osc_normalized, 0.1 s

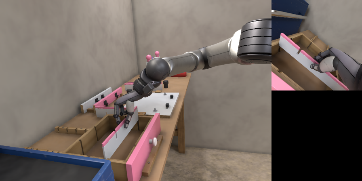R 316 -456 877, 23 5 -97, 48 -87 7, 1, tips 12 33 105, 20 47 106, 5 46 105, -9 36 49. Base. Camera 637 -6 1135, -63 -73 -27, -74 67 -10

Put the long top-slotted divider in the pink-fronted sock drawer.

[0.000, -0.001, -0.015, 0.000, 0.000, 0.000, 1.00, 0.000, 0.000, 0.000, 0.000, 0.000, 0.000, 0.000, 0.000, 0.000, 0.000, 0.000, 0.000, 0.000, 0.000, 0.000]
